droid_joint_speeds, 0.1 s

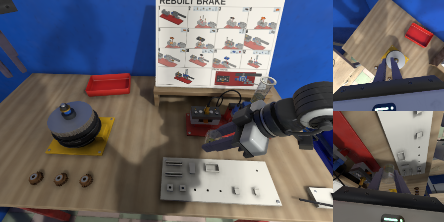R joints -52 126 37 134 -96 30 16, 391 -129 79, 26 45 -85, -86 51 1, 41. L joints 146 53 -125 103 -73 95 -95, 453 344 287, 18 19 -97, 71 -70 -1, 17. Torso joints 333. Base. Head 0 48. Camera 149 0 481, 67 0 -74, 0 -100 0

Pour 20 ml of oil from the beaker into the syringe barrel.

[-0.41, 0.30, 0.03, -0.15, -1.00, -0.09, 1.07, 0.71, 0.01, 0.02, 0.00, 0.02, -0.01, 0.00, 0.01, 0.87, 0.003, 0.000, 0.000, 0.00, 0.00, 0.00]
